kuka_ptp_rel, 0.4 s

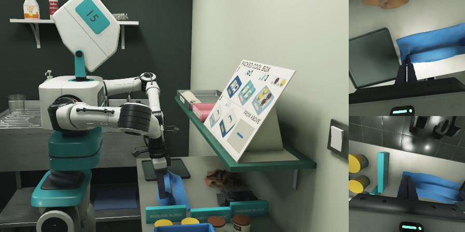R joints 101 42 -120 122 -102 65 78, 387 -168 62, 11 0 -99, -8 100 0, 2. L joints 98 20 -115 110 -97 67 -92, 402 58 62, 11 0 -99, -5 -100 -1, 4. Torso joints 402. Base. Camera 304 -1348 673, 10 97 -24, 99 -10 1

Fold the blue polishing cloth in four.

R: PTP_REL {A1 -3.64, A2 -1.07, A3 -0.96, A4 -2.27, A5 -1.43, A6 -1.72, A7 -0.40}
R: GRIP(0.0)
L: PTP_REL {A1 -3.18, A2 -0.23, A3 -1.30, A4 -1.88, A5 -1.16, A6 -1.88, A7 -0.94}
L: GRIP(6.1)
